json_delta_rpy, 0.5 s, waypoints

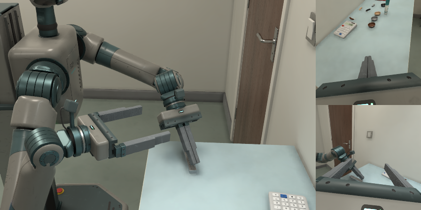R 397 -423 243, 87 49 -7, 49 -87 -3, 128. L 527 -317 44, 29 -64 -71, -91 -41 0, 1. Camera 405 -1155 687, 1 88 -47, 100 -2 -1

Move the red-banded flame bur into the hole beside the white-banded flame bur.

{"right": {"position": {"x": -0.1, "y": 0.7, "z": 0.3}}, "left": {"position": {"x": 0.0, "y": 0.0, "z": -4.0}, "rotation": {"roll": -0.1, "pitch": -0.1, "yaw": 0.0}}}
